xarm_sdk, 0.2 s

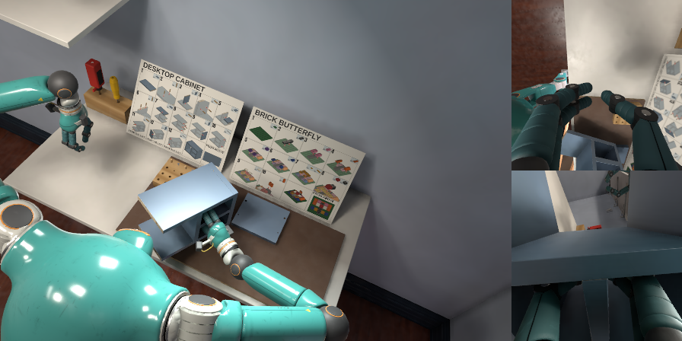R 383 -55 185, 48 88 0, 12 -6 99, 9, tips 0 -15 144, 12 11 145, -12 12 145. L 379 338 272, 0 1 -100, 100 0 0, 12, tips 0 15 145, 12 -14 146, -12 -14 146. Base. Camera -187 -340 1284, 58 13 -80, 39 -91 13
right.set_servo_cartesian([382.5, -55.1, 185.0, 90.2, -7.6, 151.4])
right.set_gripper_position(63)
right.move_thumb(0.0, -14.9, 143.9)
right.move_index(11.5, 11.3, 145.4)
right.move_middle(-11.5, 11.8, 145.2)
left.set_servo_cartesian([379.2, 338.4, 271.7, 179.8, -0.6, 90.3])
left.set_gripper_position(82)
left.move_thumb(0.0, 15.0, 145.3)
left.move_index(11.5, -14.3, 146.2)
left.move_middle(-11.5, -14.4, 146.4)
base.move(0.0, 0.0, 0.0)

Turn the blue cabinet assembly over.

right.set_servo_cartesian([381.8, -55.7, 182.1, 90.2, -21.5, 151.4])
right.set_gripper_position(0)
right.move_thumb(0.0, 16.4, 125.0)
right.move_index(11.5, -11.9, 132.9)
right.move_middle(-11.5, -10.9, 133.5)
left.set_servo_cartesian([378.8, 338.7, 271.4, 179.8, -0.6, 90.3])
left.set_gripper_position(86)
left.move_thumb(0.0, 15.3, 145.4)
left.move_index(11.5, -14.7, 146.3)
left.move_middle(-11.5, -14.9, 146.4)
base.move(0.1, 0.2, 0.0)
